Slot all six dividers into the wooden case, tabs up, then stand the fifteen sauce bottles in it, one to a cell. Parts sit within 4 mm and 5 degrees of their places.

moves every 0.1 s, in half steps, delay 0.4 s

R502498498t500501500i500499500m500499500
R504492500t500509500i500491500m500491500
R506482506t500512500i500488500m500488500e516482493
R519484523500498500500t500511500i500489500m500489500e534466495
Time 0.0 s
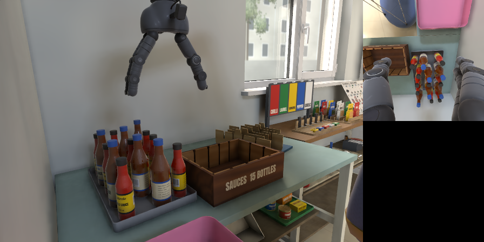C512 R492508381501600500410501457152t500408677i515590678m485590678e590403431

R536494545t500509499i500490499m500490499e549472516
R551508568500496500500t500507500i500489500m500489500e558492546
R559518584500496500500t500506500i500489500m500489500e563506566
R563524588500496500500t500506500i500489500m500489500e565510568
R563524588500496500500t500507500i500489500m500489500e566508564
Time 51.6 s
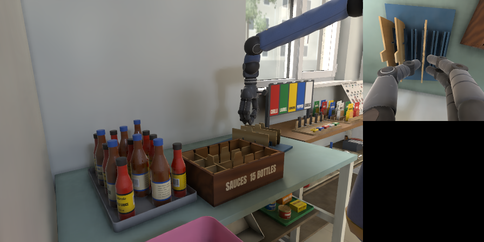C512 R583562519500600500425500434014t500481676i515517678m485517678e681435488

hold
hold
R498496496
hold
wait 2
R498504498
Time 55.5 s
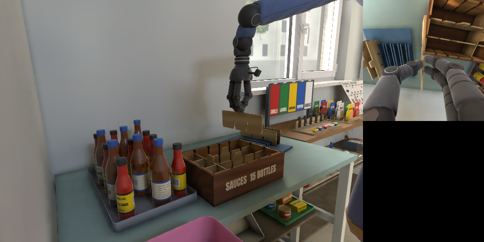C512 R559538476498600499419498441000t500489676i515510678m485510678e664420480

R446494404496506502500e440502490
R451496412
R461510431498502502500
R474526455
R489528478498502500500
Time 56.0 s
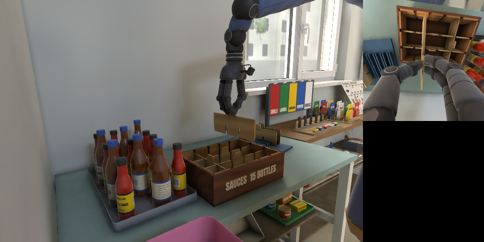C512 R543536448497600499416497446000t500489676i515510678m485510678e647418476

R496520492
R498512498
R500506496
hold
hold
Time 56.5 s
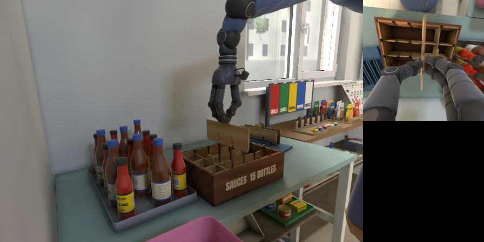C512 R537541437497600498415496448000t500489676i515510678m485510678e638422476

R498498498
hold
hold
hold
R500498498
hold
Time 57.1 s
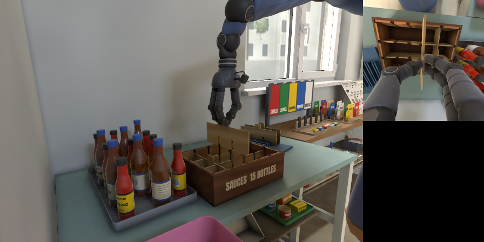C512 R537543437496600497415495448000t500489676i515510678m485510678e637422477

hold
R500498498
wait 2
R500506496500502502500t500524487m500479490
R500514496500504504500
R500522498e500514508
R500526498
R500530496
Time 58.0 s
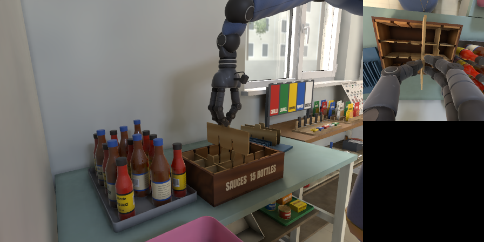C512 R537543437496600497415495448000t500489676i515510678m485510678e638423477

R500534496
R500542498
R498552498
R498560498e483538515
R498560498e480538513
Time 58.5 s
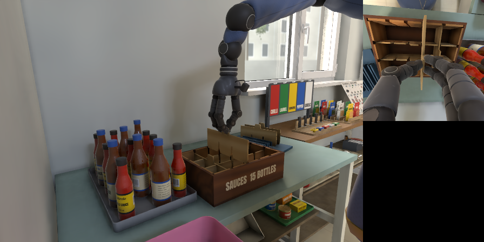C512 R537551437495600497414494449000t500489676i515510678m485510678e637427479

R500552498e484536513
R500544496e488534512
R500534496e490526508
R500522498t500519491i500484493m500484493
Rt500506497i500494498m500494498
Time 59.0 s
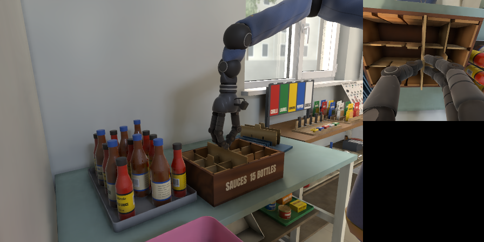C512 R537566437495600497414494449000t500489676i515510678m485510678e632437483

Rt500499500i500501500m500501500
Rt500498500i500502500m500502500
Rt500497500i500503500m500503500
Rt500496500i500504500m500504500
Rt500495500i500506500m500505500
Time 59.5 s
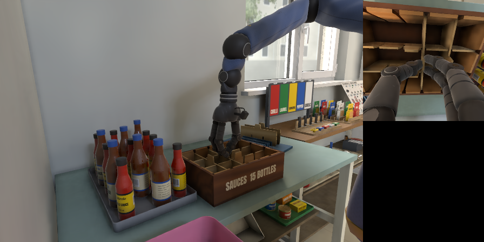C512 R537571437494600497414494449002t500487676i515511678m485511678e630440484

Rt500497500
Ri500503500
R498486498
R500470498
R504448504t500499501
